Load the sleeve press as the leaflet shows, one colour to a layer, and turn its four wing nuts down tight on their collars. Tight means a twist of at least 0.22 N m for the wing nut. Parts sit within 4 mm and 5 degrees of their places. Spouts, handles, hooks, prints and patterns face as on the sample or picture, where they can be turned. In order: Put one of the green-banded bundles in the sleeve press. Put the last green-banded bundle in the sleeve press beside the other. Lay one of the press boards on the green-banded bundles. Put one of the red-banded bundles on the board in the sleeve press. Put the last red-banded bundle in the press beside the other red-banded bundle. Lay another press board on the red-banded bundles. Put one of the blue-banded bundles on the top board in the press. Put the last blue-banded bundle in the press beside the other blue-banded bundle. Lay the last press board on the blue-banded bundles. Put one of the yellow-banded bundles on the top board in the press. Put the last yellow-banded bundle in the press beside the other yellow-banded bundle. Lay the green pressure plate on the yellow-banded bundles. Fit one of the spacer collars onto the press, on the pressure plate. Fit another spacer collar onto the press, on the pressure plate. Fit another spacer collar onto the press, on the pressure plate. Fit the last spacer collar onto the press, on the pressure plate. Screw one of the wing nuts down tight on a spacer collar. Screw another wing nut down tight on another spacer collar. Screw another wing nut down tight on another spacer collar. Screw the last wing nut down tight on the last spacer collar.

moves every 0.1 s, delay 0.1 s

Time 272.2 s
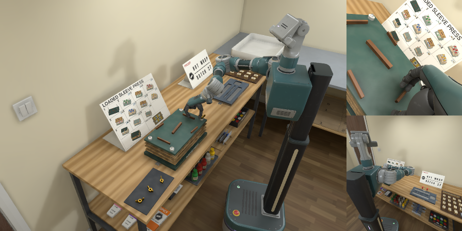C537 R527724548501600501402501521044t519515625i524574625m506574625r490540566l479540559e578680621

R514499518t497507499
R521500510t495505499
R525501501t494502500e509506506
R523501490500501500500t495498500
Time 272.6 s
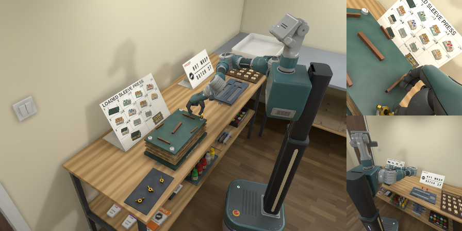C537 R534724553501600501402501522034t516526623i524574625m506574625r490540566l479540559e584681626

R517500482t497495501
R506500476t499494501
R497500475t500494501
R488500480t502494501
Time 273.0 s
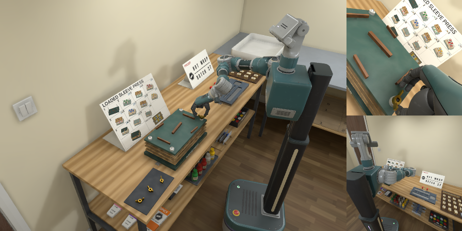C537 R537724545501600500403501523038t511521624i524574625m506574625r490540566l479540559e578683620

R482500487t504496500
R478500497
R479500507t505501500
R485499516500501501500t504504500
